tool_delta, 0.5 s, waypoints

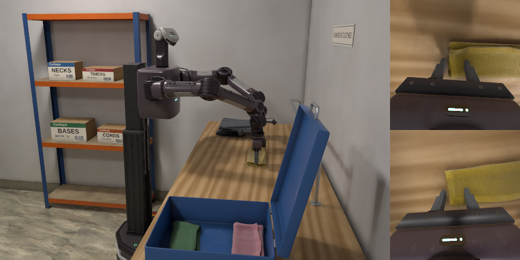R 322 640 1777, 1 100 7, 20 -7 98, 42. L 371 641 2021, -1 100 -7, -20 -7 -98, 42. Base. Camera 674, 0 26 97, 100 0 0

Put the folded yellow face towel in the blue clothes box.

R499502511 L501500508 B500500500
